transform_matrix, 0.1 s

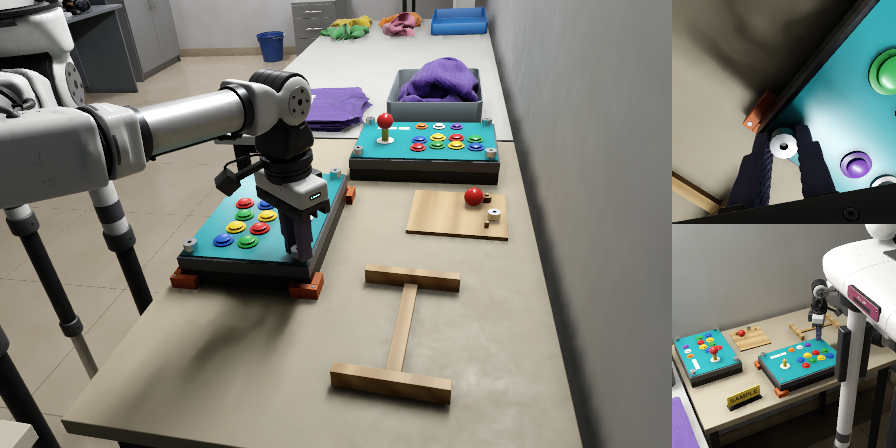R 596 39 70, 1 -1 -100, -87 50 -1, 21. Base. Camera 881 -501 480, -32 79 -52, 94 34 -7
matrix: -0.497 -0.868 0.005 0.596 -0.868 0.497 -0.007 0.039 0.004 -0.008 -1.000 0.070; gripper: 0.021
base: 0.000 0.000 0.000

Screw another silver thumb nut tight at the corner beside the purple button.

matrix: -0.563 -0.826 0.005 0.597 -0.826 0.563 -0.008 0.040 0.004 -0.008 -1.000 0.070; gripper: 0.000
